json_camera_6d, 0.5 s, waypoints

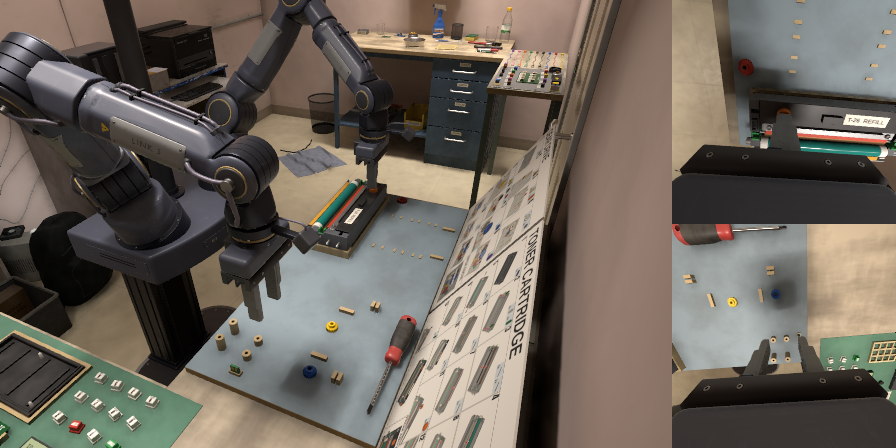R -108 118 675, 2 84 55, -42 51 -75, 40. L 92 -104 1135, 2 84 55, -41 51 -75, 0. Base. Camera 636, -2 -83 -55
{"right": {"position": [-0.108, 0.118, 0.675], "rotation": [0.908, 0.213, -0.360, -0.418, 0.507, -0.754], "gripper": 0.040}, "left": {"position": [0.092, -0.104, 1.135], "rotation": [0.910, 0.210, -0.358, -0.415, 0.508, -0.755], "gripper": 0.000}, "base": [0.000, 0.000, 0.000]}

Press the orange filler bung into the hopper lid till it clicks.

{"right": {"position": [-0.108, 0.118, 0.675], "rotation": [0.908, 0.213, -0.360, -0.418, 0.507, -0.754], "gripper": 0.040}, "left": {"position": [0.092, -0.092, 1.143], "rotation": [0.910, 0.211, -0.358, -0.415, 0.507, -0.756], "gripper": 0.000}, "base": [0.000, 0.000, 0.000]}
